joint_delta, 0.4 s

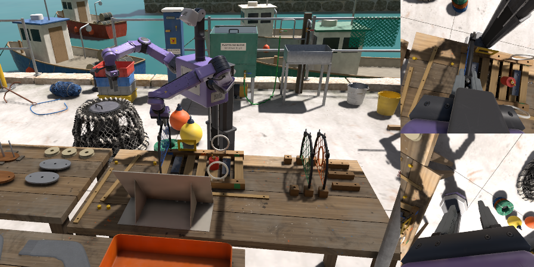R joints 142 62 44 101 78 107 -4, 487 -353 346, 0 0 -100, -1 -100 0, 50. L joints 140 39 28 99 2 -86 -87, 450 205 295, -33 -38 -86, -75 66 0, 15. Torso joints 830. Base. Camera 1179 1583 1033, -51 -73 -46, -81 59 -2

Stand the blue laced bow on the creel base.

R500500500500500500500500 L484497500497491516489485
